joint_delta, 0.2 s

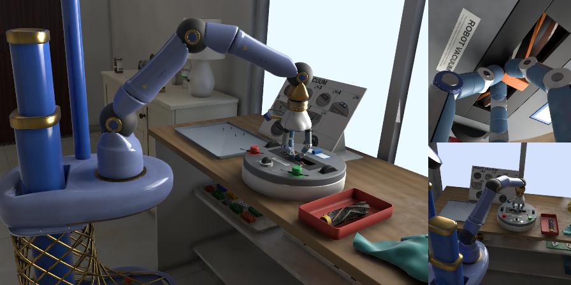R joints 17 35 2 80 1 64 -35, 583 -137 845, 4 3 -100, 94 33 5, 4, tips 0 -4 144, 13 7 146, -10 4 146. Torso joints 383. Base. Camera 30 -1174 1271, 26 91 -32, 96 -26 3

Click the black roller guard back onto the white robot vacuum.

R501501500501499498499500t500499500i501500500m499500500 B500500500
